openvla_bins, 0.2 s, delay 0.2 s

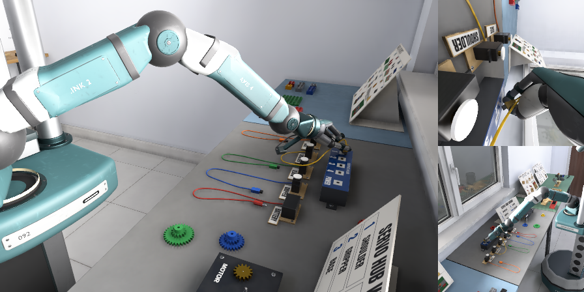R 353 11 884, 75 65 10, 40 -57 72, 0, tips 1 44 121, 20 55 127, 7 45 63. Base. Camera 452, 1 -90 -44

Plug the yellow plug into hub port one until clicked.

128 127 128 128 128 128 0 128 128 128 127 129 128 128 128 128 128 128 128
